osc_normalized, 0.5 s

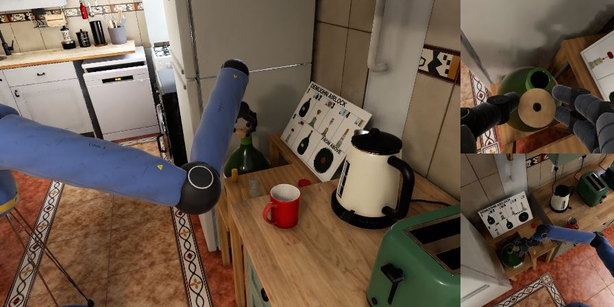R 948 -235 163, 50 29 -82, 65 -75 13, 42, tips 0 -34 177, 15 29 178, -15 33 178. Base. Camera 143 -1080 716, 57 65 -50, 73 -68 -6

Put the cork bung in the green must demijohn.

[0.235, 0.125, -0.056, 0.000, -0.023, 0.004, 0.65, 0.000, -0.004, 0.005, 0.000, 0.000, 0.000, 0.000, 0.001, 0.000, 0.000, 0.000, 0.000]
